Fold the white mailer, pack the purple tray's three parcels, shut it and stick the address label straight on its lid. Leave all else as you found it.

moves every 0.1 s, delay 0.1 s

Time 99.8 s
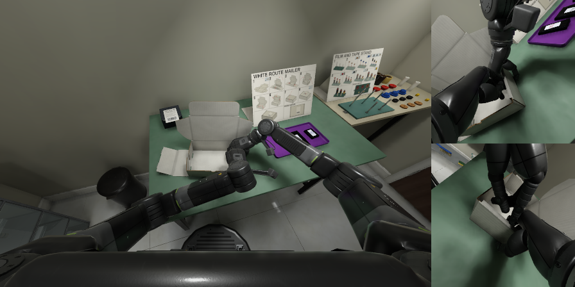C552 R528654348496600499401496489027t514526624i521569625m504568625r487568622l473570610e596598290 L525639330501598517496517402000t519429611i520408628m504458621r487429621l473427610e450621278 E500552

Li500505500
Rt501500500i500498500 Lt499503501i500501500m500499500
L499498499t498509505i500494499m500497501
Lt497527513i501484496m500492504r500503500l500502500
Li501488497r500505500l500504500
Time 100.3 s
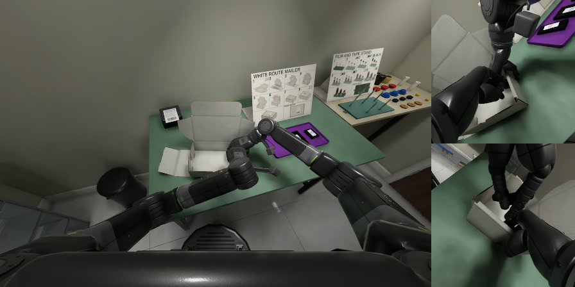C552 R528654348496600499401496489028t515525624i521568626m504568625r487568622l473570610e595598291 L525637330501599515495515401000t518432612i520415629m504457621r487429621l473427610e451621279 E500552

Rt500501501 Li501494497r500505500
R499499498 Lt498508503i500502499r500505500l500504500
R499499496 Li500503499r500505500l500505500
Li500505500r500505500l500505500
Rt500502499i499498499 Li500505500r500505500l500506500
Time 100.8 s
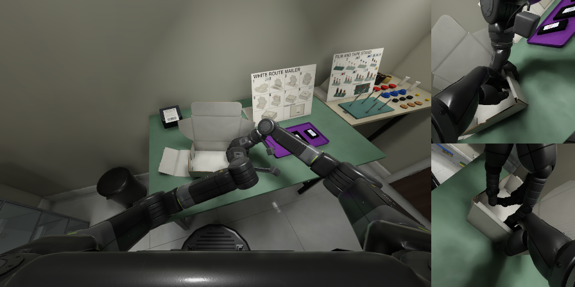C552 R528654347496600499401496489028t515525625i521568626m504568625r487568622l473570610e596598291 L525637330501599515495515401011t517455624i521408625m504451624r487437622l473433610e452621279 E500552

Li500506500r500505500l500506500
Li500505500r500505500l500506500
Li500505500r500505500l500506500
Li500505500r500505500l500506499
Rt501502499 Li500505500r500505500l500505499
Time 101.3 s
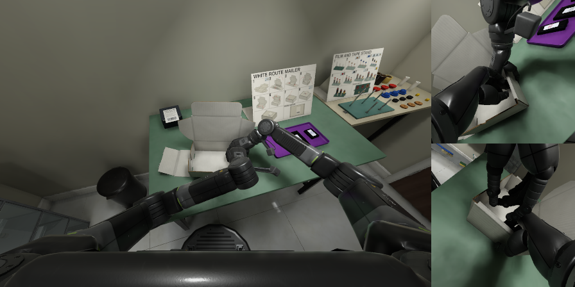C552 R528654347496600499401496489028t515525625i520568625m504568625r487568622l473570610e596598290 L525637330501599515495515401007t516456624i521417625m504451625r487445622l472443610e452621279 E500552

Rt501503499i501498500 Li500505500
Li500505500l500501500
Rt500501500i501500500 Li500505500
Rt500504499i500498499r500495500l499495500 Li500505500
Rt500507499i499497499m500499500 Li500505500
